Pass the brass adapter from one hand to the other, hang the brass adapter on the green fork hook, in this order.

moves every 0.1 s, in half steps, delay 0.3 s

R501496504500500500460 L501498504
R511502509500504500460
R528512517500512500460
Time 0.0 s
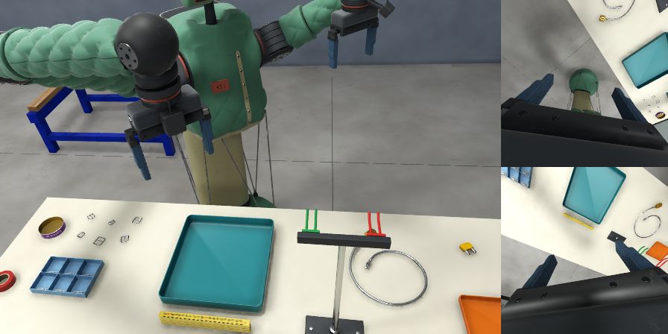C539 R458606386500600500586500550110e357578459 L556614491500600500414500449110e621579598

R552524530503522500460
R574536539504530499460e553492485
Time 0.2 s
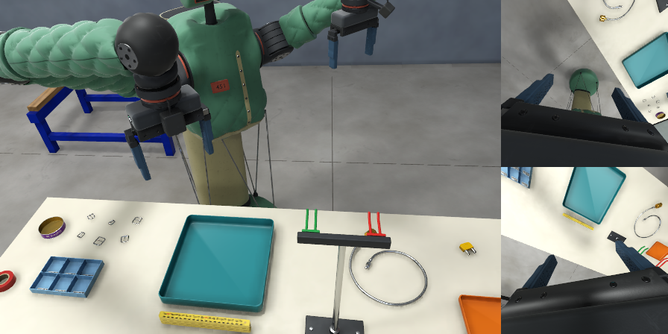C539 R459607386500600500587500550091e357578459 L556614491500600500414500449110e621579598

R588546545504534499475e561490482
R590550547504538499500e564492483
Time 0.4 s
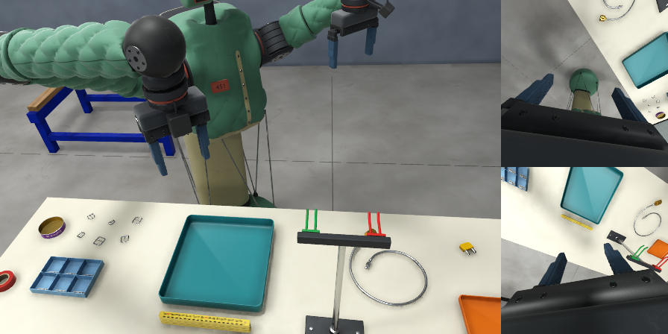C539 R463609388500600501590499543051e360578458 L556614491500600500414500449110e621579598

R588554548504538499500e565496481
R588556548504538499500e568498481
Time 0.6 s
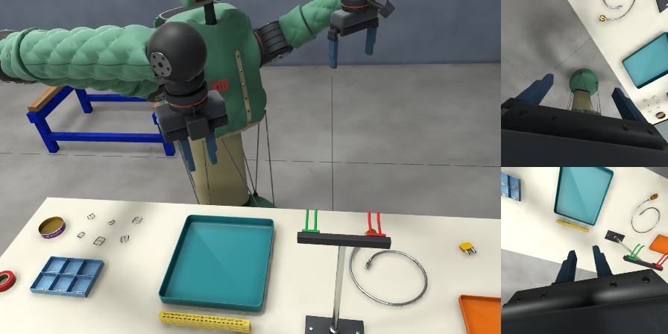C539 R472614393501600502595499532026e364576457 L556614491500600500414500449110e621579598

R587558546504536499500e570500480
R587562546506536497500e572502480
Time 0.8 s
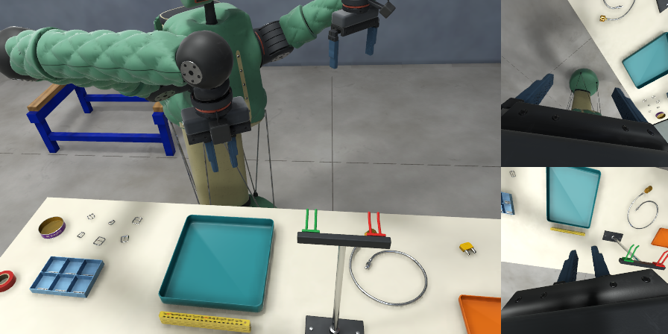C539 R482620397501600504598498518026e369575456 L556614491500600500414500449110e621579598

R587566546506536497500e574504481 L499498501
R584566544504536499500e574514478
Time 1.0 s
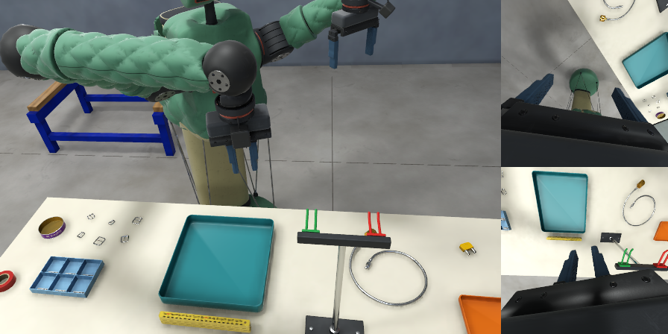C539 R493628403502600506600498502026e375574455 L556614491500600500414500449110e621579598

R583566542504534499500e570536466
R580568542504534499500e568540464
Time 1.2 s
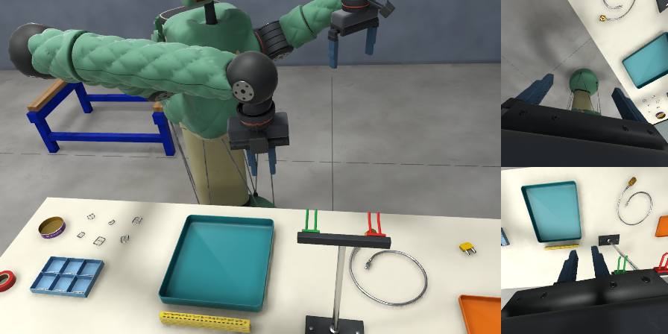C539 R500633406503600507600497492026e381574454 L556614491500600500414500449110e621579598

R579574541506534497500e573532471
R579572541503534497500e577520481
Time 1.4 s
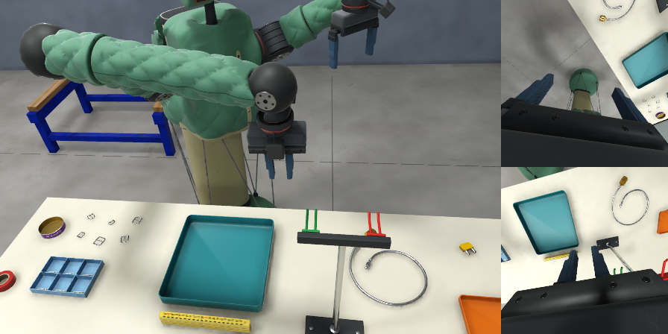C539 R508640410504600508598497480026e387576452 L556614491500600500414500449110e621579598

R574574539503532497500e579520484 L499496504
R576576541503532497500e584522486
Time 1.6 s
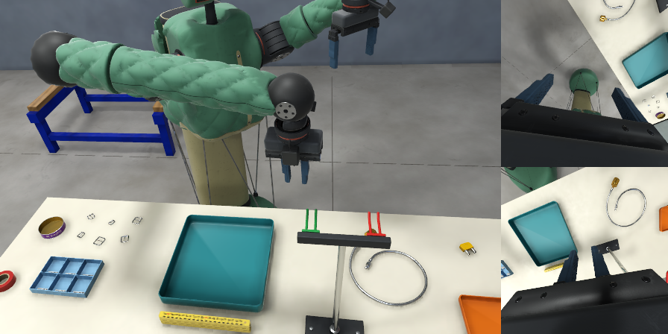C539 R517648414506599509595498468026e393578449 L556614491500600500414500449110e621579598

R570578538504530499500e584526486
R572582536504530499500e586530486
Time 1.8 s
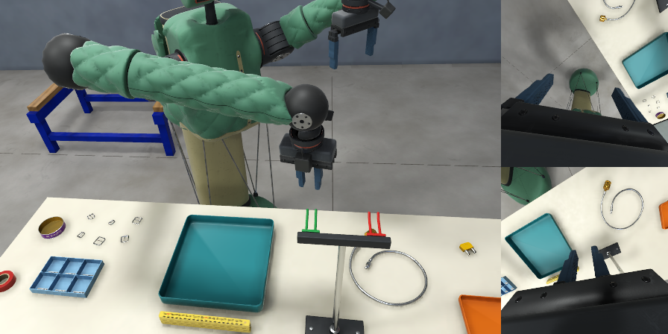C539 R527658419508599509589498455026e400579448 L556614491500600500414500449110e621579598

R569582533503530497500e585532487
R567586535503530497500e588536490 L496498501
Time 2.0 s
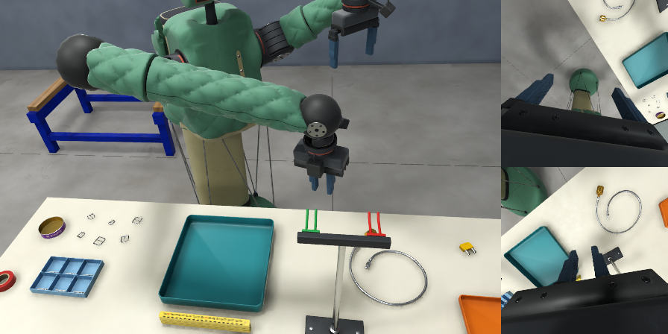C539 R532665422508599510585498447026e407580448 L556614492500600500414500449110e621579598

R565586535503530497500e586538491
R563584533503528497500e578562480
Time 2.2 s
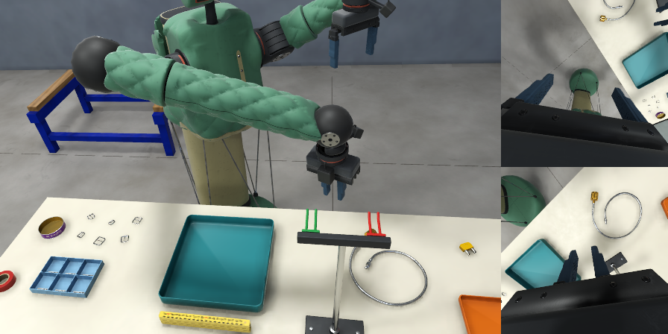C539 R540673425510599510579499439026e415582447 L556614491500600500414500449110e621579598

R559588532503524497500e570578474
R549594525501520499500
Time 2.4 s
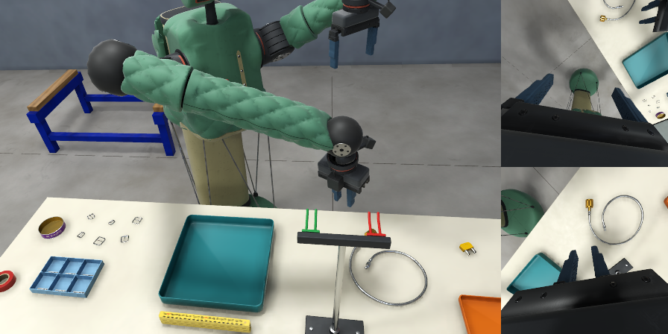C539 R547682429511599510572499431026e423584447 L556614491500600500414500449110e621579598

R539590520501516499500
R528580517501510499500
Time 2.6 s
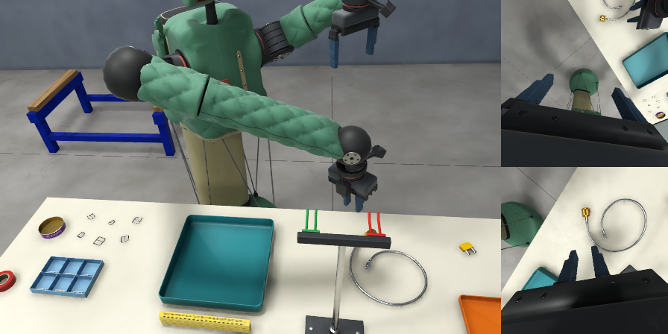C539 R555694433513599510564500423026e429591445 L556614492500600500414500449110e621579598

R515562513
R506544509
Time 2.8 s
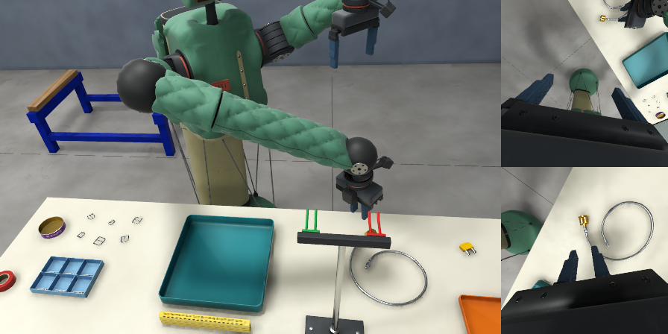C539 R559704434513599510560500420026e435596444 L556614491500600500414500449110e621579598

R501524504
R500508503
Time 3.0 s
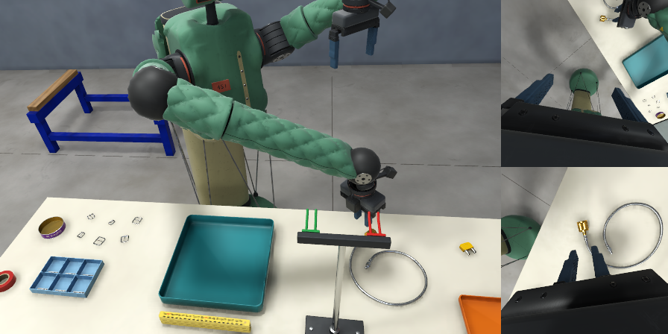C539 R560709435514599510559500420026e438599443 L556614491500600500414500449110e621579598

hold
R497498500500502500500
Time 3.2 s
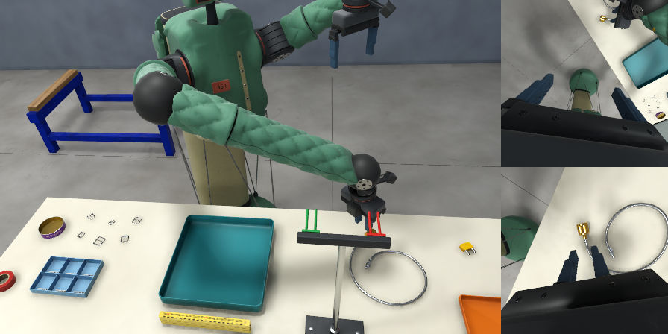C539 R561712436514598510559500420026e439601443 L556614492500600500414500449110e621579598

hold
hold
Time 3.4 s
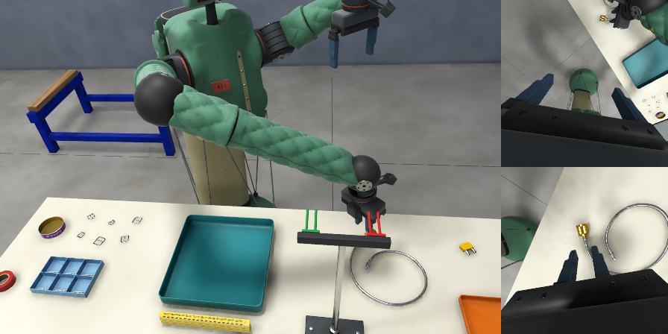C539 R561712436514598510559500420026e439601443 L556614492500600500414500449110e621579598

hold
hold
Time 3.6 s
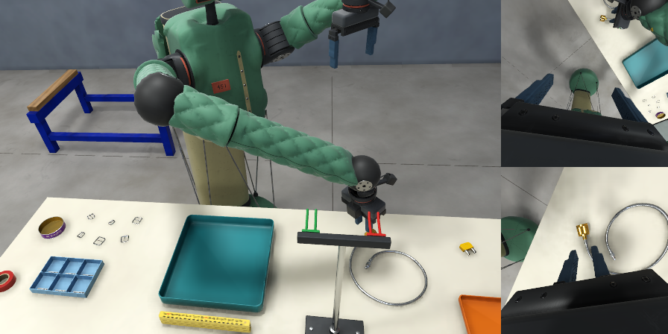C539 R561713436514598510559500419026e439601443 L556614492500600500414500449110e621579598

R496496501
R494494503
R494492503
R496494501
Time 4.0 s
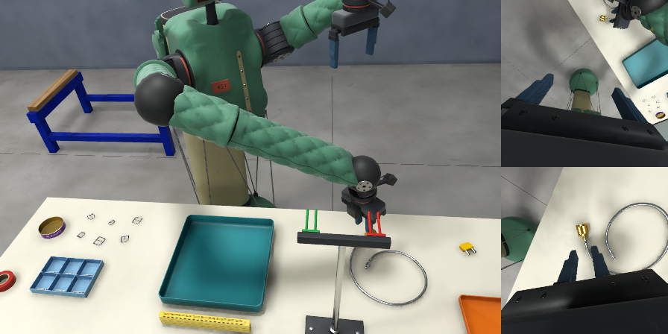C539 R561713436514598510559500419026e439601443 L556614492500600500414500449110e621579598

Re516512499
hold
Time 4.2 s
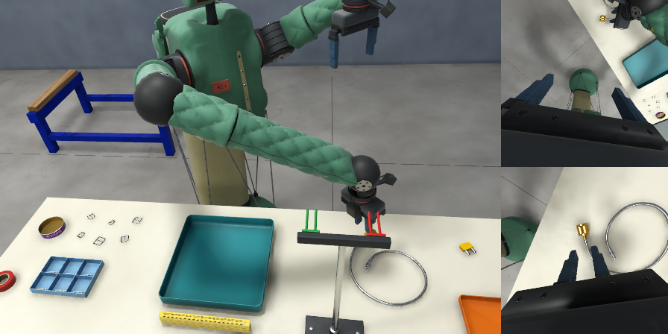C539 R561712436514598510559500419026e439601443 L556614492500600500414500449110e621579598

hold
R499512501
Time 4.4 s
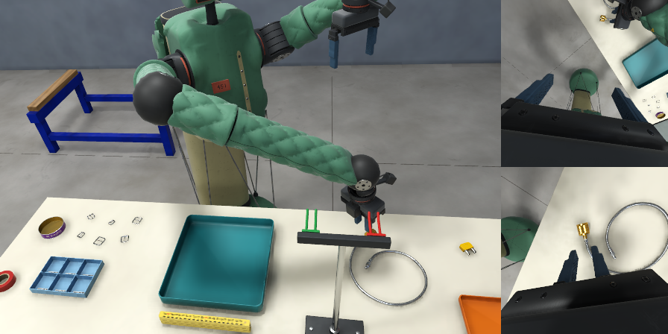C539 R560712436514598510559500419026e439601443 L556614492500600500414500449110e621579598

R503530503
R504552504500498500500
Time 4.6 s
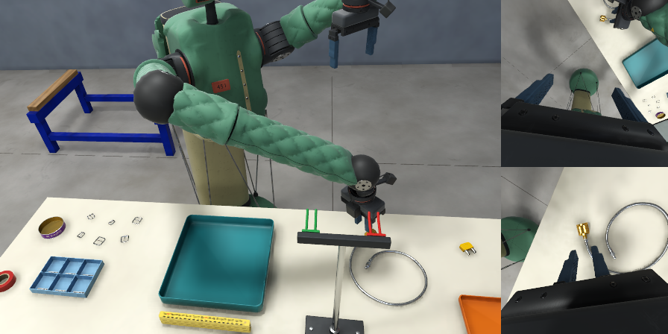C539 R561712436514598510559500419026e439600443 L556614492500600500414500449110e621579598

R507560504e528564486
R507554504e519572482
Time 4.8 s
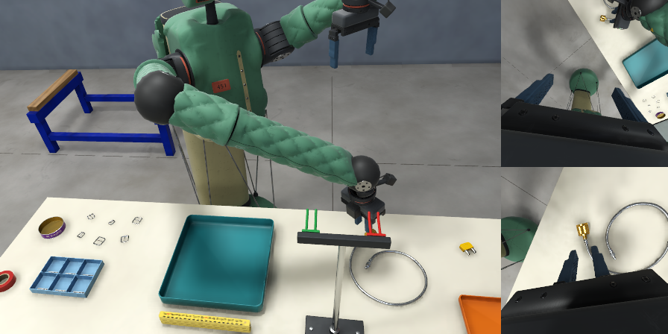C539 R561715436514599510559500419026e440602443 L556614492500600500414500449110e621579598

R504544507e514568483
R501534504
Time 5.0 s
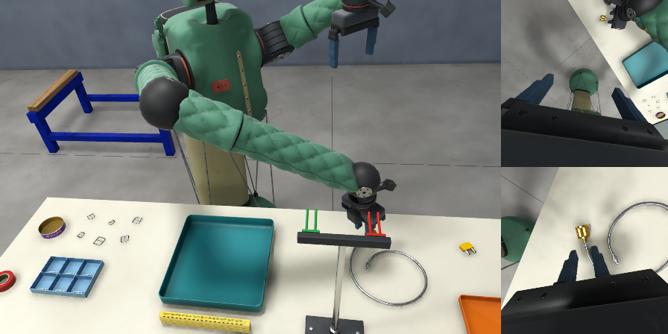C539 R562723437514599511559500420026e442606442 L556614491500600500414500449110e621579598

R501526504
R501516504
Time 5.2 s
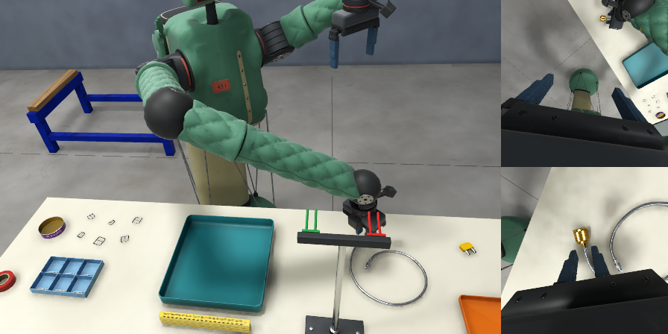C539 R563728437513599511559501420026e443612440 L556614491500600500414500449110e621579598

hold
hold
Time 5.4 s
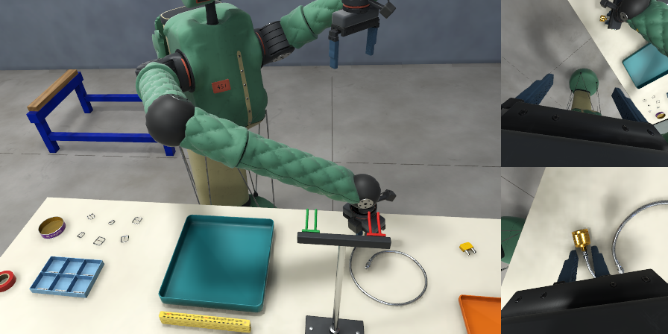C539 R563730437514598511559500420026e444614440 L556614491500600500414500449110e621579598

hold
R497496500499500499474 L494498494500496500460
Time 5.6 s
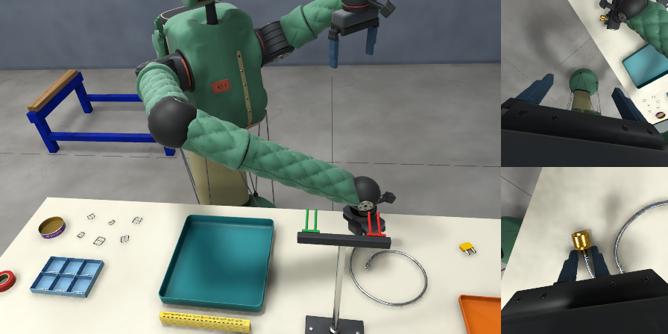C539 R563731438514599510559500420026e444615440 L556614492500600500414500449110e621579598

L495498489500492500460
R496496501500500500500 L495496480500486500460
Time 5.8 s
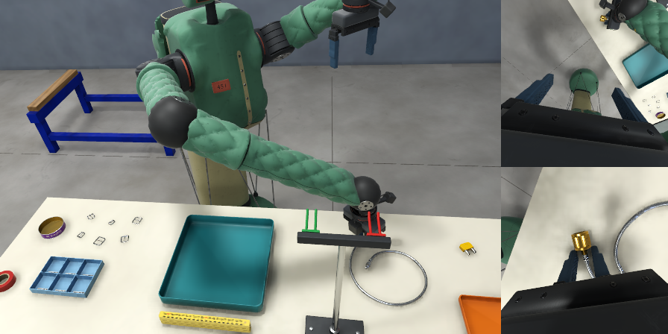C539 R563731438514599510559500420026e444615439 L556614492500600500414500449110e621579598

L493496473500480500460
L493496467500476500467
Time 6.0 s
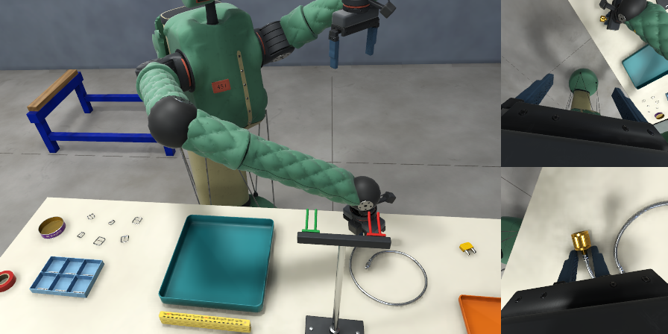C539 R563731437514599510559500420009e444615440 L556614490500600500416500446094e621578597

R497494500 L492498466499476499500
R497476500 L492498463499474499500
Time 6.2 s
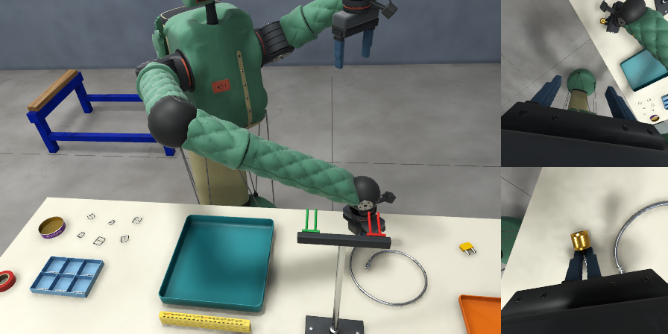C539 R563731438514599510559500420008e444615439 L556614487500600500420500440054e619577595

R497450500 L492496463500472500500e479490462
R497418500500502494500 L492494463500472500500e478488460
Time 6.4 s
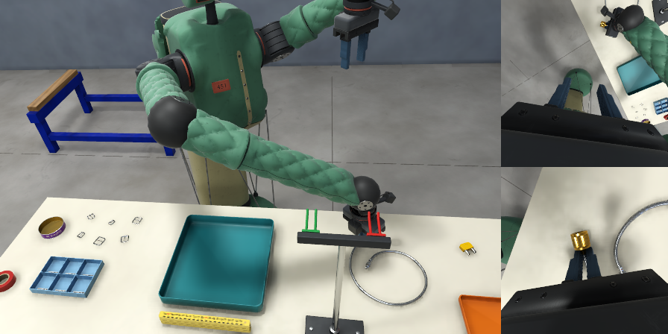C539 R563731437514599510559500420008e444615440 L555614483500600500426500433050e618576592

R496400501500506489500 L492494463499472499500e479490459
R494398497502512479500 L491496462499474499500e481494457
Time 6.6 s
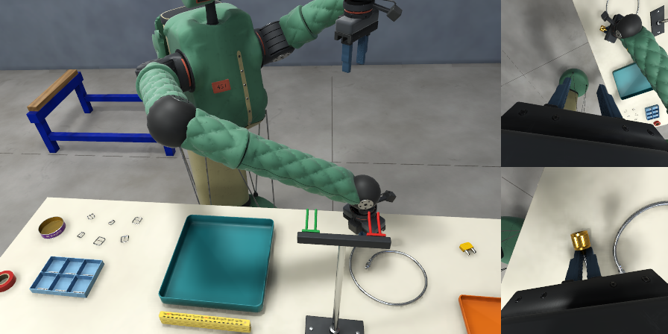C539 R563725437514599510559500420008e443612440 L555614479500600501433500426050e616575589

R494414497502516470500 L489496463500474500500
R493430493502518467500 L493498462500474500500
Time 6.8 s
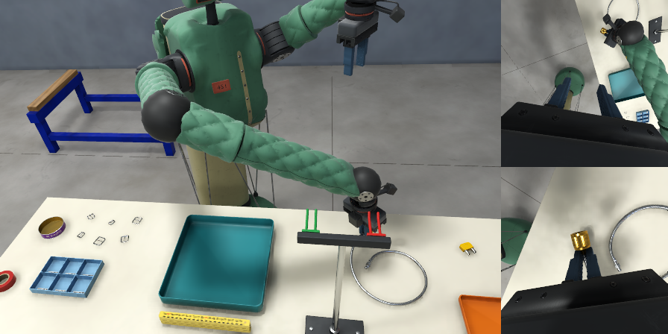C539 R563717437518598510558498418008e438607440 L555614476500600500439500421050e614573587

R494438491500520466500e439492492 L493498462499474499500
R494442491502520465500e444494494 L495498463499474499500
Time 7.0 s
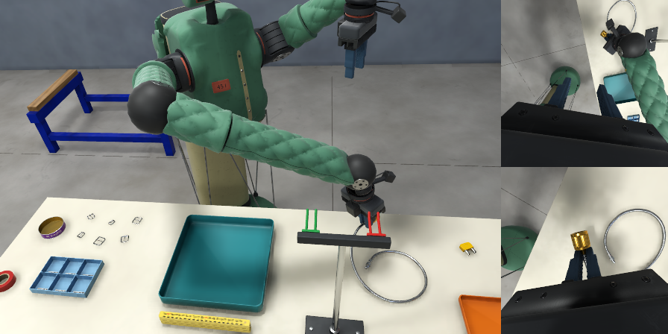C539 R563706437531595509551491414008e431603440 L554613471500600501449500414050e612571584

R494438494502520465500e443490496 L492496463500472500500
R492440494502518465500e448490498 L492494463499472501500
